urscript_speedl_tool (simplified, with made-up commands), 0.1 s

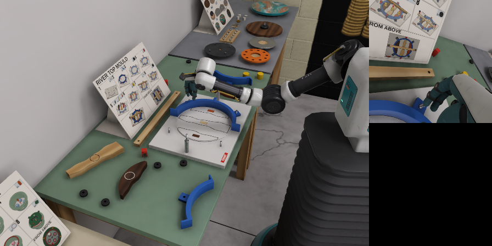R 28 879 1340, 1 100 -1, -43 1 90, 25, tips 15 27 124, 24 67 126, 6 67 125, -10 40 66, -21 39 60. Base. Camera 970, 0 61 79, 100 1 0

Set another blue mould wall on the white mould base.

speedl(in_tool([-0.010, -0.004, -0.120, 0.00, 0.00, 0.00]), a=5)
rq_move(175)
set_thumb([0.000, -0.051, 0.000])
set_index([0.000, 0.041, 0.000])
set_middle([0.000, 0.051, 0.000])
set_ring([0.000, 0.000, 0.000])
set_little([0.000, 0.000, 0.000])
set_base([0.000, 0.000, 0.00])
